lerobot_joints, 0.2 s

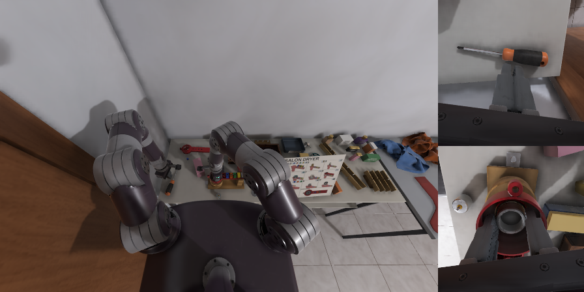R joints -34 55 35 82 -2 8 111, 368 18 866, 1 0 -100, 97 26 1, 39. L joints 20 43 41 93 1 3 54, 360 297 897, 0 0 -100, -97 26 0, 4. Torso joints 868. Base. Head 0 56. Camera 14 2 1732, 56 0 -83, 0 -100 0
{"right_j1.pos": -34.0, "right_j2.pos": 54.6, "right_j3.pos": 34.6, "right_j4.pos": 81.6, "right_j5.pos": -1.8, "right_j6.pos": 8.5, "right_j7.pos": 110.9, "right_grip.pos": 41, "left_j1.pos": 19.8, "left_j2.pos": 42.9, "left_j3.pos": 40.9, "left_j4.pos": 93.4, "left_j5.pos": 1.4, "left_j6.pos": 2.9, "left_j7.pos": 53.6, "left_grip.pos": 4, "t1.pos": 868.4, "forward.pos": 0.0, "left.pos": 0.0, "turn_left.pos": 0.0, "pan.pos": -0.1, "tilt.pos": 56.0}

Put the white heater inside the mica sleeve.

{"right_j1.pos": -34.0, "right_j2.pos": 54.6, "right_j3.pos": 34.6, "right_j4.pos": 81.6, "right_j5.pos": -1.8, "right_j6.pos": 8.6, "right_j7.pos": 110.9, "right_grip.pos": 57, "left_j1.pos": 19.8, "left_j2.pos": 42.9, "left_j3.pos": 40.9, "left_j4.pos": 93.4, "left_j5.pos": 1.4, "left_j6.pos": 2.9, "left_j7.pos": 53.6, "left_grip.pos": 7, "t1.pos": 868.5, "forward.pos": 0.0, "left.pos": 0.1, "turn_left.pos": 0.0, "pan.pos": -0.1, "tilt.pos": 56.0}
